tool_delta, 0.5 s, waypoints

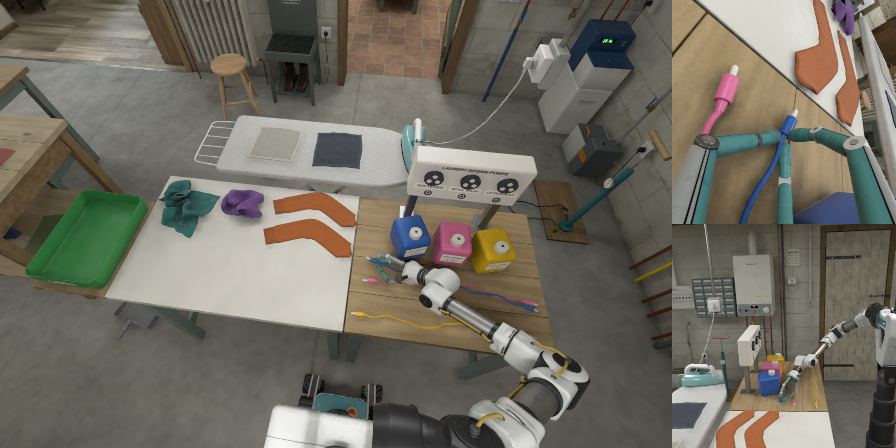R 164 1134 535, -61 58 53, 35 -41 85, 9, tips 0 -11 199, 10 7 200, -8 6 201. Base. Camera 1147, 0 85 53, 100 0 0

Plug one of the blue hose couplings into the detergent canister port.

R500498497500499500491t500505498i491494496m510493495 B500500500
